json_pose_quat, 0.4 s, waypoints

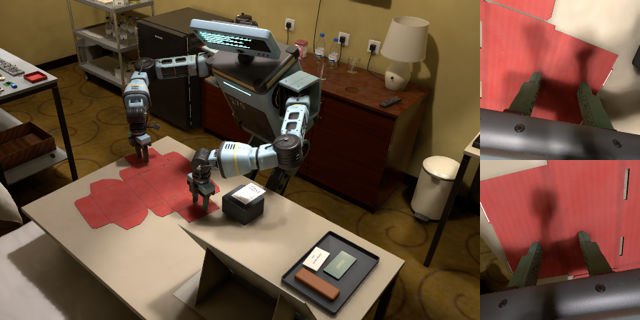R 533 -209 19, 0 8 -100, 2 100 8, 50. L 537 207 19, 0 -9 -100, 0 100 -9, 50. Base. Camera 1335 1268 1109, -57 -60 -56, -74 67 3
{"right": {"position": [0.533, -0.209, 0.019], "rotation": [0.002, -0.010, -0.999, -0.038], "gripper": 0.050}, "left": {"position": [0.537, 0.207, 0.019], "rotation": [0.001, -0.001, 0.999, -0.044], "gripper": 0.050}, "base": [0.000, 0.000, 0.000]}

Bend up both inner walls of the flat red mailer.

{"right": {"position": [0.534, -0.262, 0.046], "rotation": [-0.001, -0.007, -0.999, -0.044]}, "left": {"position": [0.537, 0.260, 0.045], "rotation": [0.001, -0.005, 0.999, -0.046]}}
